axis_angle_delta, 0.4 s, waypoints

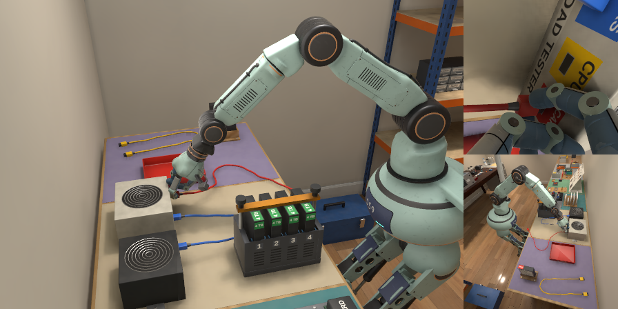R 655 -116 61, 49 -12 -86, 85 -12 50, 26, tips 0 28 102, 9 -9 137, -20 -6 144. Base. Camera 689 898 757, -18 -85 -49, -98 22 -2

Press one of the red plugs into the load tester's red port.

position: 0.5 -0.1 0.1; rotation: -0.30 0.11 -0.95 0.2; gripper: 1.1; thumb: 0.0 0.0 0.0; index: -2.1 0.3 -1.3; middle: 2.8 0.2 -1.2
base: 0.0 0.0 0.0
